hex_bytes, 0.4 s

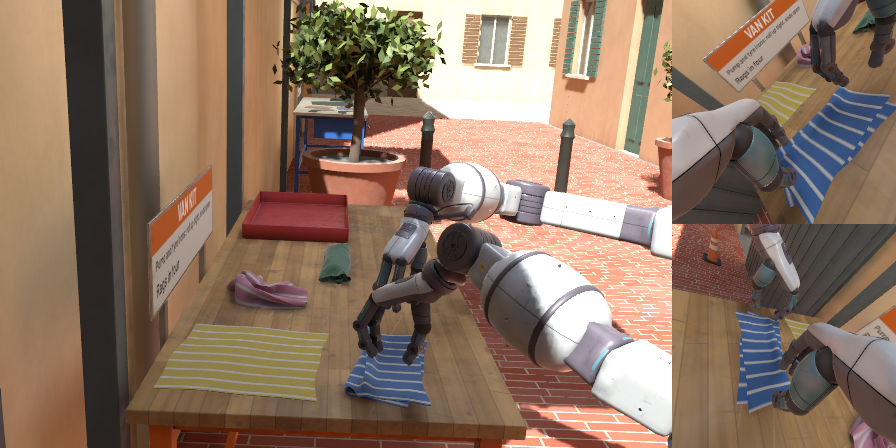R 161 511 1337, -1 100 0, -64 0 -77, 40, tips 22 28 153, 30 88 154, 6 88 154. L 126 530 1129, -6 100 0, 88 6 -47, 43, tips 22 -27 153, 30 -90 154, 6 -91 154. Base. Camera 1459, 1 26 97, 100 -4 0

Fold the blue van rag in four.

8AF82480780E810670AAF8008008008008008008008008007FC82873877683DAD5A908018278007FF7EF8008017FE80E800800800
